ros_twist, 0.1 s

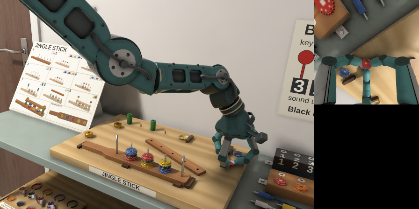R 536 -318 28, 0 0 -100, -44 90 0, 25, tips 0 -22 136, 17 10 136, -18 10 136. Base. Camera -133 -460 414, 82 46 -33, 50 -86 5

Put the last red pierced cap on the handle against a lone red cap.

twist: {linear: {x: -0.028, y: 0.045, z: 0.056}, angular: {x: 0.00, y: 0.00, z: 0.00}}
gripper: {position: 0.010}
thumb: {thumb_x: 0.000, thumb_y: 0.015, thumb_z: -0.012}
index: {index_x: -0.012, index_y: -0.007, index_z: -0.014}
middle: {middle_x: 0.010, middle_y: -0.006, middle_z: -0.010}
cmd_vel: {linear: {x: 0.000, y: 0.000}, angular: {z: 0.00}}
